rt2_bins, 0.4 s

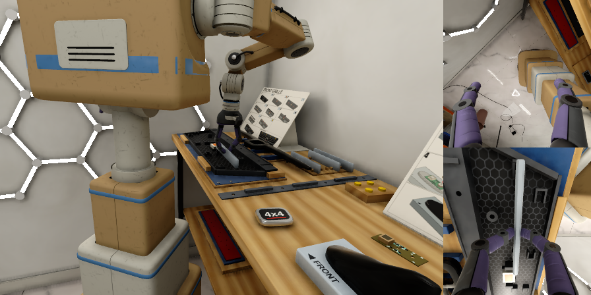R 260 -211 65, 2 5 -100, -59 80 3, 6, tips 0 -11 145, 0 11 146. L 255 257 171, 0 0 -100, 0 -100 0, 126, tips 0 75 146, 0 -74 147. Base. Camera -603 -457 328, 92 28 -27, 30 -95 3

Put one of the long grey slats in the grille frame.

0 126 127 122 128 128 128 255 128 128 128 128 128 128 128 128 128 128 128 128 0 128 128 128 128 128 128 128 128 128
